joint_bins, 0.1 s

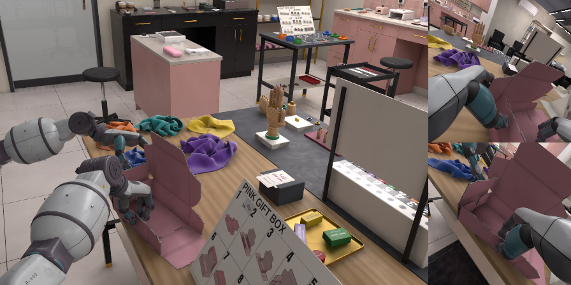R joints 18 40 -44 124 18 -68 33, 473 -92 48, -1 0 -100, 92 40 -1, 0, tips 23 51 151, 29 70 153, 5 66 152. L joints 0 16 -4 116 48 -49 34, 555 96 126, 15 -83 -54, -98 -18 0, 73, tips 21 -15 153, 30 -113 155, 6 -103 155. Torso joints 565. Base. Camera 223 -1066 794, 42 80 -44, 89 -45 3

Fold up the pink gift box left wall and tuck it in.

128 128 128 128 128 128 128 0 128 128 128 128 128 128 128 128 128 126 127 128 130 126 128 129 112 129 116 126 128 136 127 128 132 127 128 128 128 128
